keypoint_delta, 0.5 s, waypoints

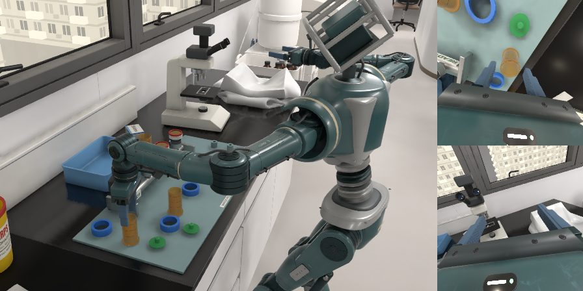R 273 467 1845, -81 1 58, 58 -1 81, 110. L -227 710 969, 0 100 1, -13 1 -99, 59. Base. Camera 1662, 1 45 89, 100 -3 0

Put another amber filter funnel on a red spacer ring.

R501500501499500498497499499 L500528500499501500500501500 B500500500
